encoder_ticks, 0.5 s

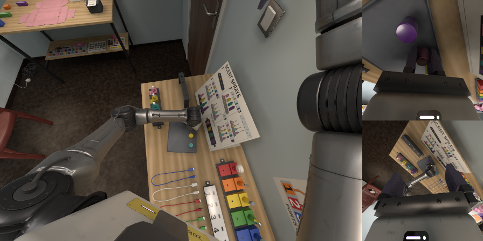R joints 106 -6 -62 41 75 -107 47, 640 44 591, 22 10 -97, 0 -100 -10, 94. L joints 44 22 -74 92 48 -87 55, 454 60 26, 0 0 -100, -19 -98 0, 26. Torso joints 387. Base. Head 24 69. Camera 211 22 751, 33 15 -93, 40 -91 0
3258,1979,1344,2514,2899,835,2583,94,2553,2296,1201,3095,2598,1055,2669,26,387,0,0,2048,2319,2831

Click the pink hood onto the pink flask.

3258,1978,1344,2513,2899,835,2583,94,2567,2315,1215,3129,2617,1028,2671,1,387,0,0,2048,2319,2831
